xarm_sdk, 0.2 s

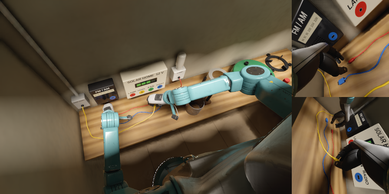R 456 100 97, 19 -8 -98, 54 84 4, 8, tips 16 37 123, 21 58 125, 4 60 125. L 477 346 58, 2 9 -100, -99 -16 -3, 26, tips 14 -26 124, 22 -68 126, 4 -66 126. Base. Camera 118 229 821, 48 -11 -87, -27 -96 -3
right.set_servo_cartesian([456.1, 99.6, 97.1, 177.9, 11.7, 147.1])
right.set_gripper_position(67)
right.move_thumb(15.9, 36.6, 123.3)
right.move_index(21.0, 58.4, 125.2)
right.move_middle(3.8, 60.0, 125.0)
left.set_servo_cartesian([477.3, 346.1, 57.6, -178.2, 5.0, -80.6])
left.set_gripper_position(228)
left.move_thumb(14.4, -26.3, 124.1)
left.move_index(21.7, -68.1, 126.3)
left.move_middle(4.0, -66.1, 125.6)
base.move(0.0, 0.0, 0.0)

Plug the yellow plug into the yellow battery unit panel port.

right.set_servo_cartesian([460.9, 110.7, 103.2, 177.9, 11.6, 156.2])
right.set_gripper_position(0)
right.move_thumb(16.4, 47.6, 119.8)
right.move_index(20.3, 50.1, 122.1)
right.move_middle(4.0, 56.3, 123.6)
left.set_servo_cartesian([476.9, 346.9, 57.1, -178.4, 5.0, -80.5])
left.set_gripper_position(245)
left.move_thumb(14.5, -24.9, 124.2)
left.move_index(21.9, -68.6, 125.1)
left.move_middle(4.1, -67.1, 125.7)
